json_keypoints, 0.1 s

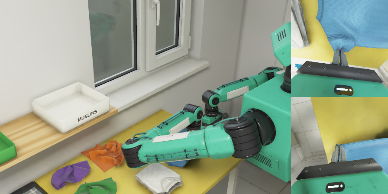R 469 -141 822, -15 -1 -99, -8 100 0, 4. L 412 63 852, -15 -1 -99, 7 -100 0, 4. Base. Camera -435 1129 1907, 65 -58 -49, -67 -75 0
{"right": {"points": [487.5, -140.0, 941.0, 470.0, -152.9, 822.4, 468.1, -129.3, 822.4]}, "left": {"points": [429.7, 64.5, 971.0, 412.5, 51.7, 852.4, 410.9, 75.2, 852.4]}, "base": [0.0, 0.0, 0.000]}

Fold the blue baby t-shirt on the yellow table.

{"right": {"points": [499.2, -139.2, 945.5, 476.9, -152.6, 827.7, 475.0, -129.0, 827.8]}, "left": {"points": [451.4, 66.0, 981.1, 428.8, 53.0, 863.3, 427.1, 76.6, 863.4]}}
